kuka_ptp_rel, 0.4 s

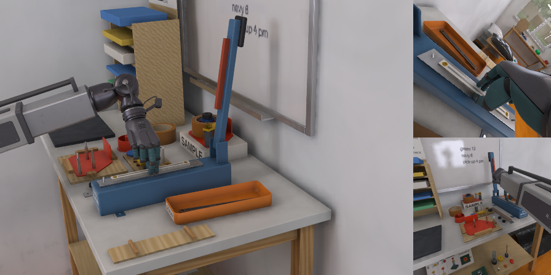R joints 31 103 156 -37 -94 74, 552 -432 873, -1 0 -100, -36 -93 0, 15, tips 15 31 122, 23 62 123, 6 61 124, -8 29 64, -18 31 56. Torso joints 434. Base. Camera -313 -1432 1444, 69 63 -35, 66 -75 -4

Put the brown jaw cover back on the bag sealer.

GRIP(30.1)
SET_thumb({thumb_x 0.3, thumb_y -8.8, thumb_z 0.2})
SET_index({index_x 0.1, index_y 9.0, index_z 0.3})
SET_middle({middle_x 0.1, middle_y 11.0, middle_z 0.2})
SET_ring({ring_x 0.0, ring_y 0.9, ring_z 4.8})
SET_little({little_x -0.2, little_y -0.1, little_z 1.2})
